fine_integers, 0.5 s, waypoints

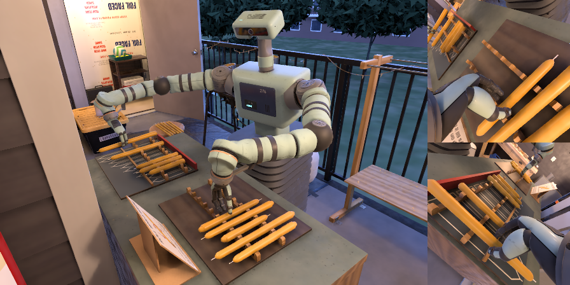R 555 -426 913, -10 -12 -99, 18 97 -14, 15, tips 12 26 104, 18 54 105, 3 54 105. L 585 241 908, 8 40 -91, 18 90 40, 28, tips 12 -19 105, 17 -60 105, 4 -60 105. Base. Camera 1080 711 1468, -63 -64 -44, -70 71 -4
55467,-42646,91322,-2795,-30299,1978,1467,1201,2646,10441,1826,5358,10470,300,5388,10502,58489,24086,90751,2956,30161,6371,2777,1217,-1939,10466,1747,-5975,10513,351,-5976,10516,0,0,0

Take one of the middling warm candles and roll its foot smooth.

55395,-42668,89006,-3105,-30481,2057,4,1364,4543,9746,1744,4172,10068,341,4761,10259,58558,24702,89266,2954,30151,6379,2773,1230,-2004,10466,1743,-5892,10511,354,-5982,10513,-2,4,2
